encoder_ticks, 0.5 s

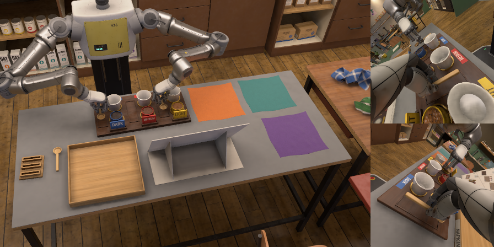R joints 48 58 -45 136 87 -67 -10, 463 -98 893, -1 2 -100, -1 100 2, 7, tips 16 35 135, 25 58 136, 7 58 135, -11 47 60. L joints 36 69 -30 134 98 -70 -25, 466 212 894, -1 1 -100, -3 100 1, 7, tips 16 -38 134, 26 -60 136, 6 -62 135, -11 -47 60. Torso joints 644. Base. Camera 1811 -68 2231, -64 20 -74, 26 97 3
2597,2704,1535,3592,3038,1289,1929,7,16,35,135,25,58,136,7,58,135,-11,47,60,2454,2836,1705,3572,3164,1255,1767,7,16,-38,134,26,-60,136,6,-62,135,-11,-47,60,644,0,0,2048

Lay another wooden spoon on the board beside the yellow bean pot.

2572,2695,1515,3585,3002,1302,1914,0,12,55,128,23,48,132,6,50,131,-11,46,61,2430,2824,1686,3567,3129,1268,1753,0,15,-55,128,23,-49,132,6,-55,132,-11,-47,60,644,0,0,2048
